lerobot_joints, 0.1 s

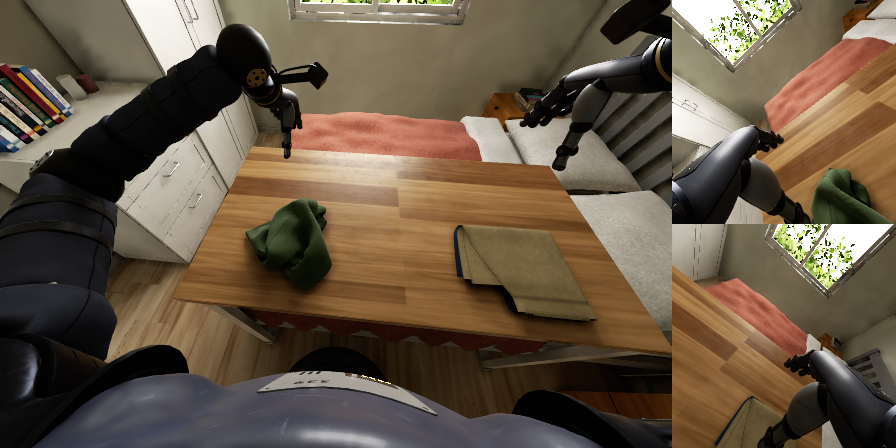R joints -8 128 22 117 103 -54 45, 486 -303 408, 0 0 -100, 100 0 0, 96, tips 15 -12 123, 21 106 124, 4 106 125, -13 107 122, -28 104 102. L joints 80 39 -62 104 55 -93 55, 591 160 312, 0 0 -100, -100 0 0, 96, tips 15 12 123, 21 -106 124, 4 -106 125, -13 -107 122, -28 -104 102. Torso joints 728. Base. Head 6 54. Camera 123 7 629, 58 6 -81, 10 -99 0
{"right_j1.pos": -8.4, "right_j2.pos": 127.6, "right_j3.pos": 22.4, "right_j4.pos": 117.0, "right_j5.pos": 102.8, "right_j6.pos": -53.7, "right_j7.pos": 44.7, "right_grip.pos": 100, "right_thumb_x.pos": 14.9, "right_thumb_y.pos": -12.0, "right_thumb_z.pos": 123.1, "right_index_x.pos": 21.1, "right_index_y.pos": 105.6, "right_index_z.pos": 124.2, "right_middle_x.pos": 4.0, "right_middle_y.pos": 106.3, "right_middle_z.pos": 125.3, "right_ring_x.pos": -12.5, "right_ring_y.pos": 106.7, "right_ring_z.pos": 121.6, "right_little_x.pos": -28.2, "right_little_y.pos": 104.4, "right_little_z.pos": 102.2, "left_j1.pos": 79.7, "left_j2.pos": 38.9, "left_j3.pos": -62.1, "left_j4.pos": 103.6, "left_j5.pos": 54.9, "left_j6.pos": -92.8, "left_j7.pos": 54.8, "left_grip.pos": 100, "left_thumb_x.pos": 15.1, "left_thumb_y.pos": 12.0, "left_thumb_z.pos": 123.1, "left_index_x.pos": 21.1, "left_index_y.pos": -105.7, "left_index_z.pos": 124.2, "left_middle_x.pos": 4.0, "left_middle_y.pos": -106.2, "left_middle_z.pos": 125.3, "left_ring_x.pos": -12.5, "left_ring_y.pos": -106.9, "left_ring_z.pos": 121.5, "left_little_x.pos": -28.1, "left_little_y.pos": -104.4, "left_little_z.pos": 102.2, "t1.pos": 728.2, "forward.pos": 0.0, "left.pos": 0.0, "turn_left.pos": 0.0, "pan.pos": 5.7, "tilt.pos": 54.4}

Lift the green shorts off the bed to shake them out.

{"right_j1.pos": -8.3, "right_j2.pos": 127.5, "right_j3.pos": 22.4, "right_j4.pos": 117.0, "right_j5.pos": 102.9, "right_j6.pos": -53.7, "right_j7.pos": 44.6, "right_grip.pos": 100, "right_thumb_x.pos": 14.9, "right_thumb_y.pos": -12.0, "right_thumb_z.pos": 123.1, "right_index_x.pos": 21.1, "right_index_y.pos": 105.6, "right_index_z.pos": 124.3, "right_middle_x.pos": 3.9, "right_middle_y.pos": 106.3, "right_middle_z.pos": 125.3, "right_ring_x.pos": -12.6, "right_ring_y.pos": 106.7, "right_ring_z.pos": 121.6, "right_little_x.pos": -28.2, "right_little_y.pos": 104.3, "right_little_z.pos": 102.2, "left_j1.pos": 76.8, "left_j2.pos": 38.5, "left_j3.pos": -63.3, "left_j4.pos": 100.7, "left_j5.pos": 52.0, "left_j6.pos": -88.6, "left_j7.pos": 53.3, "left_grip.pos": 100, "left_thumb_x.pos": 15.1, "left_thumb_y.pos": 12.0, "left_thumb_z.pos": 123.1, "left_index_x.pos": 21.1, "left_index_y.pos": -105.7, "left_index_z.pos": 124.2, "left_middle_x.pos": 4.0, "left_middle_y.pos": -106.2, "left_middle_z.pos": 125.3, "left_ring_x.pos": -12.5, "left_ring_y.pos": -106.9, "left_ring_z.pos": 121.5, "left_little_x.pos": -28.1, "left_little_y.pos": -104.4, "left_little_z.pos": 102.2, "t1.pos": 728.2, "forward.pos": 0.0, "left.pos": 0.0, "turn_left.pos": 0.0, "pan.pos": 5.7, "tilt.pos": 54.4}
